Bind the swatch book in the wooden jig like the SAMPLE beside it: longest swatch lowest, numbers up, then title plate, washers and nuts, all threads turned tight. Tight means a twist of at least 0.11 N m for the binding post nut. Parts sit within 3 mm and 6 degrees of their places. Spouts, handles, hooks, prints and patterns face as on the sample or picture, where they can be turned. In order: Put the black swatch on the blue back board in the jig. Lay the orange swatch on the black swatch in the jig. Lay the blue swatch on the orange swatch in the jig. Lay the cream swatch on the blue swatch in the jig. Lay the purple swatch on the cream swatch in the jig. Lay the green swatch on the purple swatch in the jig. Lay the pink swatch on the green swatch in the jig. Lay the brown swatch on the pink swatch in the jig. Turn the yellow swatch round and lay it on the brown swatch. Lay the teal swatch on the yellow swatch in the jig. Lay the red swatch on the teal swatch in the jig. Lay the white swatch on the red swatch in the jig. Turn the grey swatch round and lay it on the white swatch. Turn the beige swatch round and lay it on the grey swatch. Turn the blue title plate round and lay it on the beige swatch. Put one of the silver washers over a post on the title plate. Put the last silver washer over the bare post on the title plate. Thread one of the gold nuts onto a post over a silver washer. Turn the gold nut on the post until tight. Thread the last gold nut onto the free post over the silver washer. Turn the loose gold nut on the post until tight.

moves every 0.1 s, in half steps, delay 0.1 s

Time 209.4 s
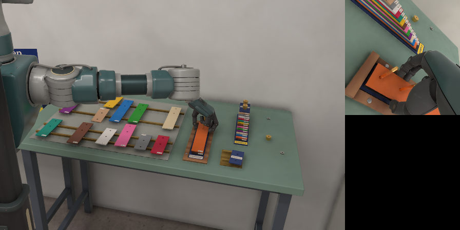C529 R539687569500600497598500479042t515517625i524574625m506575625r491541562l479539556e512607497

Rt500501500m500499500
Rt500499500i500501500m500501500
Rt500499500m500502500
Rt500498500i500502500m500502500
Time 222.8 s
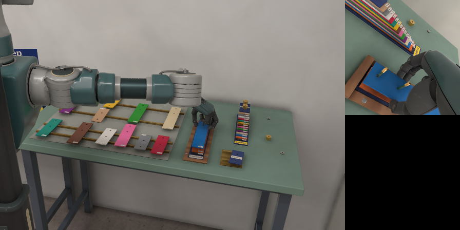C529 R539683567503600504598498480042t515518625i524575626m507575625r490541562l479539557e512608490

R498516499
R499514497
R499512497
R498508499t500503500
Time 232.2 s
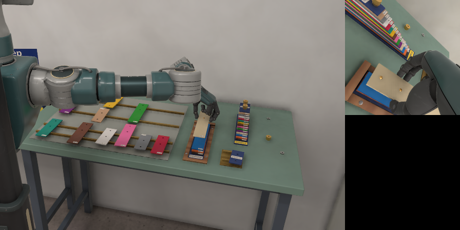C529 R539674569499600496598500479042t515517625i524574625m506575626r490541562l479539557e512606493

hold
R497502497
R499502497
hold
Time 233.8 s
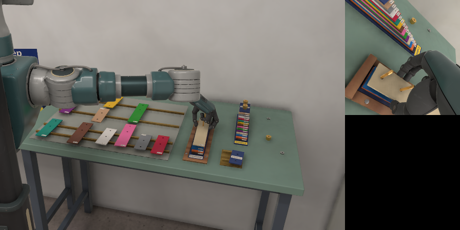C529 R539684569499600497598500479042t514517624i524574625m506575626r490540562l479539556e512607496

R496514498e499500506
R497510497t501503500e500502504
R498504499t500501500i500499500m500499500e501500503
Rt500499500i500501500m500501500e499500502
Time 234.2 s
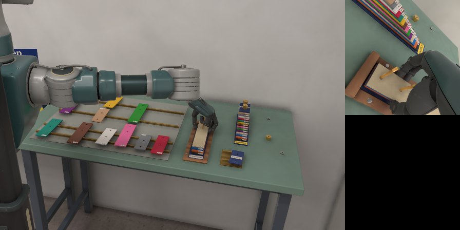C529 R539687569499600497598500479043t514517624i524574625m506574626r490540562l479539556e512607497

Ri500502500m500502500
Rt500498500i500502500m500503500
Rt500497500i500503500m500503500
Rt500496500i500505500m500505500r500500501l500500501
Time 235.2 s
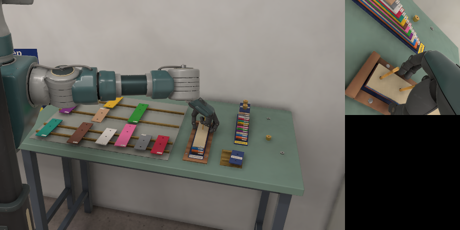C529 R539687569499600497598500479053t515513624i524581626m506581626r490540566l478539559e512607497

R497482497
R497464497
R496442498
R496428498
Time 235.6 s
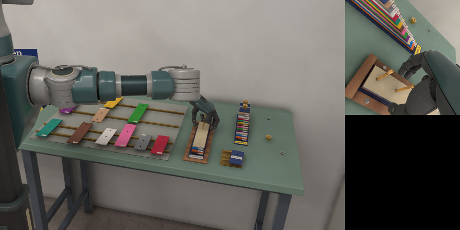C529 R539680569499600497598500479053t515512624i524581626m506581626r490540566l478539559e512607495

R491424501
R481430505
R450456520
R419484532
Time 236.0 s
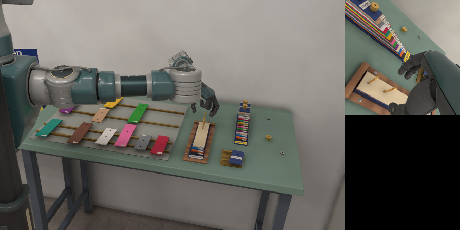C529 R534666571499600497598500479053t515513624i524581626m506581626r490540566l478539559e512605494

R403500539e489484550
R401504538e488480554
R402504536503500499500e485486561
R402508536e480490566
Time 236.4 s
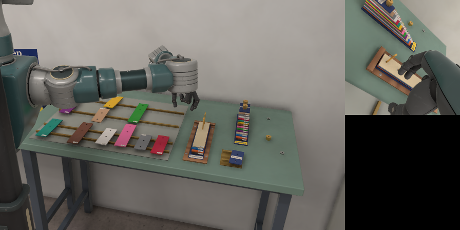C529 R513667579500600498598500479053t515513624i524581626m506581626r490540566l478539559e509602506

R402510536e474486570
R403508539e472492571
R403506539e467496571
R401508538
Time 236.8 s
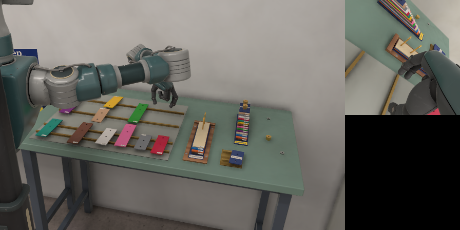C529 R492669588500600498598500479053t515513624i524581626m506581626r490540566l478539559e503600522

R401508538
R401508538
R404510537
R404508537
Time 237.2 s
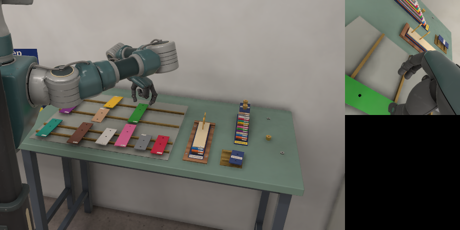C529 R471672596500600498598500479053t515513624i524581626m506581626r490540566l478539559e492600538

R402508536e435490566
R401508538503500499500e427482564
R403506539
R404508537
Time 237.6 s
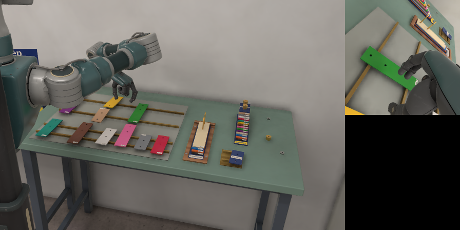C529 R447674606500600499598499479053t515513624i524581626m506581626r490540566l478539559e476599552

R404510537
R401510538e417524545
R401508538e413526541
R402508536
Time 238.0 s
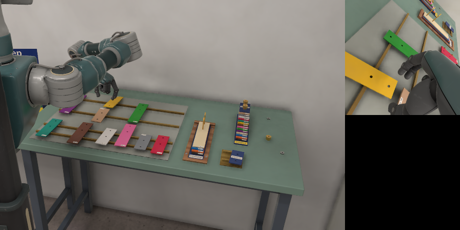C529 R428676613500600499598500479053t515513624i524581626m506581626r490540566l478539559e458603562

R404510537
R404510537
R407508534
R415506531
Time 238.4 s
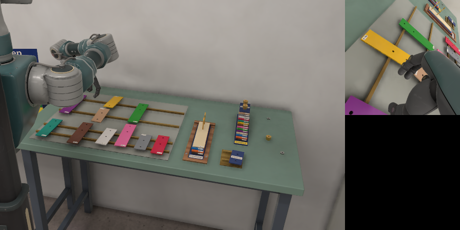C529 R407678621500600498598500479053t515513624i524581626m506581626r490540566l478539559e435608568

R436506522504500500500
R457504514
R480500507e470516498
hold
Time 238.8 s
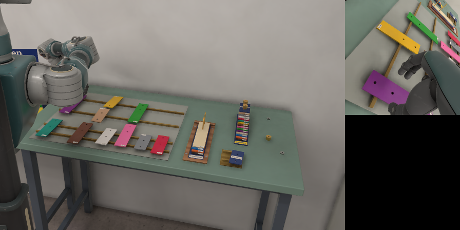C529 R397679625500600500598500479053t515513624i524581626m506581626r490540566l478539559e422611568

hold
hold
R501512498498500499500
R503524499499500497500
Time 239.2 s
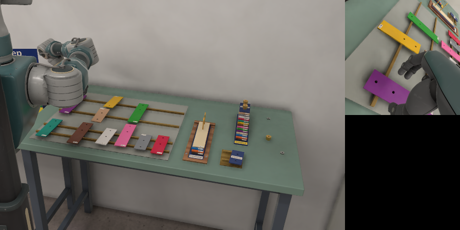C529 R397680626500600500598500479053t515513624i524581626m506581626r490540566l478539559e422612568

R501528498499502497500e482534497
R501528498
R502528496
R501520498
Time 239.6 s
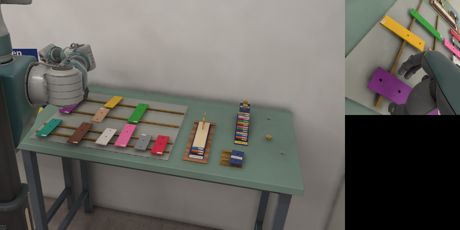C529 R398687626501600499598499478053t515513624i524581626m506581626r490540566l478539559e420618567

R499510497
hold
hold
Rt500503500i500497500m500497500
Rt500505500i500495500m500494500
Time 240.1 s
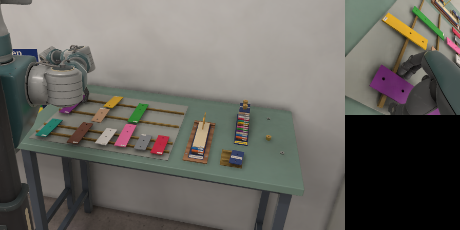C529 R398688626501600499598499478052t515513624i524580626m506581626r490540566l478539559e419619567

R500498496t500505500i500495500
Rt500504500i500495500m500494500
Rt500504500i500495500m500494500
R499500497t500499500i500495500m500499500
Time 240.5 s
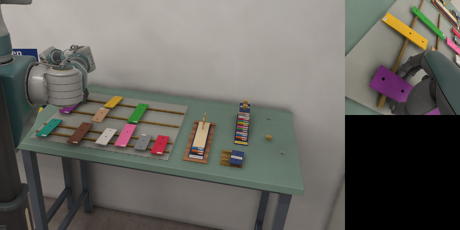C529 R398688626501600499598499478042t515516624i524574626m506574626r490540566l478539559e420618567

Rt500503500i500499500m500499499
Rr500500498l501500499
Rt500506499m500497499l501500498
Ri500499499r500500497
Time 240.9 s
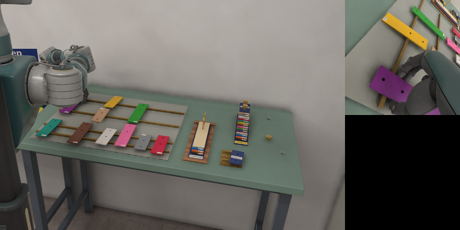C529 R398688626501600499598499478042t515517624i524574626m506574625r490540564l479539558e420619567

hold
hold
hold
R499482497
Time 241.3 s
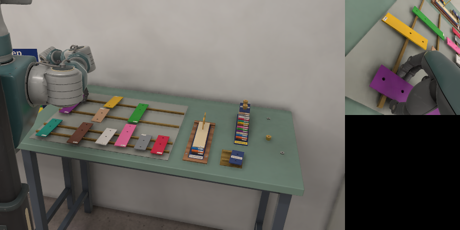C529 R398688626501600499598499478042t515517624i524574625m506574625r490540563l479539557e420619567

R502464496
R513442490
R529430482
R556444472e580446502
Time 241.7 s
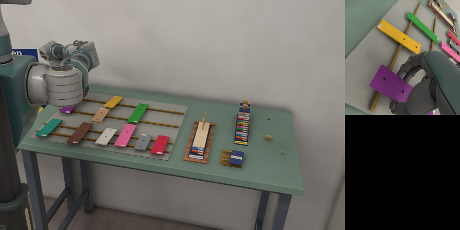C529 R401677624501600499598498478042t515517624i524574625m506574625r490540563l479539557e428612568

R578468460
R591484454t501504500i500498500l500500499
R591490454498498499500e586432476
R590494454e570420474
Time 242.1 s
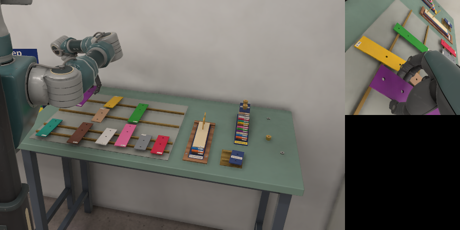C529 R420673616501600499598499479042t516517624i524574625m506574625r490540562l479539556e449600565

R590490454e577452468
R592494453497500501500e589480460
R593492455e586488457
R591492454e579488453
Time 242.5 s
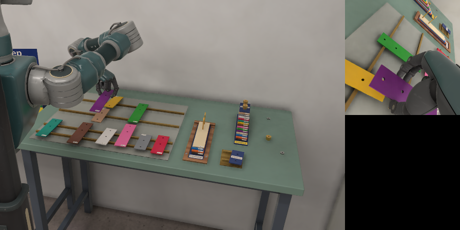C529 R441671606501600499598499479042t516517624i524574625m506574625r490540562l479539556e468592556

R588492453e574488449
R587492455
R589492456498500499500
R591492454497500501500e572508433
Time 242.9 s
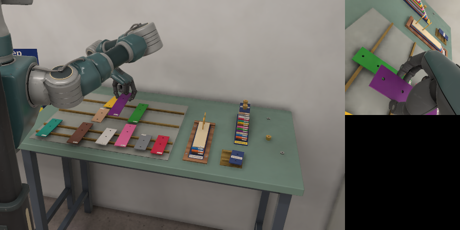C529 R461670596501600498598499479042t516517624i524574625m506574625r490540562l479539556e484590544

R591492454
R590494454
R590492454
R590492454498498499500
